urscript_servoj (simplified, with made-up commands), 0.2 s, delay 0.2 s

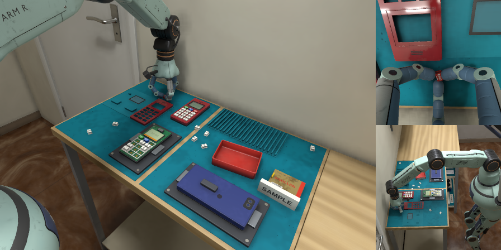R joints -12 66 55 -3 58 -44, 627 128 0, -6 -4 -100, 53 85 -7, 12, tips 0 -15 132, 12 7 133, -11 7 132. Torso joints 310. Base. Camera 34 -376 471, 66 44 -61, 58 -81 4
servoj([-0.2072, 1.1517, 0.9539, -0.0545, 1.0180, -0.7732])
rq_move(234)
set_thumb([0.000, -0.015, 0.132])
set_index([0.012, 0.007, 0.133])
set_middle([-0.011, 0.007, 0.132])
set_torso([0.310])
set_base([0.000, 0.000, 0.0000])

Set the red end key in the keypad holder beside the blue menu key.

servoj([-0.2068, 1.1281, 0.9714, -0.0542, 1.0237, -0.7741])
rq_move(255)
set_thumb([0.000, -0.007, 0.128])
set_index([0.003, 0.001, 0.126])
set_middle([-0.002, 0.002, 0.126])
